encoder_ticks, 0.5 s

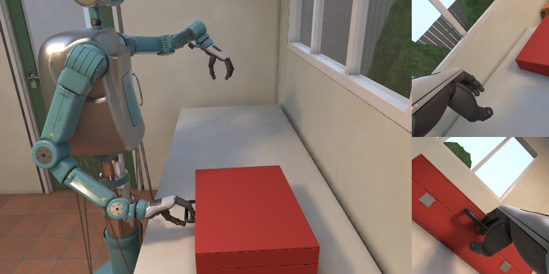R joints -31 4 17 88 -23 30 31, 305 -345 76, 71 -2 -71, 70 -2 71, 27, tips 15 25 124, 21 68 124, 4 67 125. L joints 76 53 -63 116 63 -79 41, 480 200 423, 0 0 -100, -95 31 0, 41, tips 15 -19 124, 21 -75 125, 4 -75 125. Torso joints 460. Base. Camera 341 -1283 749, 4 92 -38, 100 -6 -5
1690,2097,2236,3045,1789,2394,2403,27,15,25,124,21,68,124,4,67,125,2916,2648,1334,3371,2768,1145,2517,41,15,-19,124,21,-75,125,4,-75,125,460,0,0,2048

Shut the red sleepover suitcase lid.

1673,2098,2236,3071,1791,2385,2407,43,15,17,124,21,76,125,4,76,126,2916,2648,1334,3371,2768,1145,2517,41,15,-19,124,21,-75,125,4,-75,125,460,0,0,2048
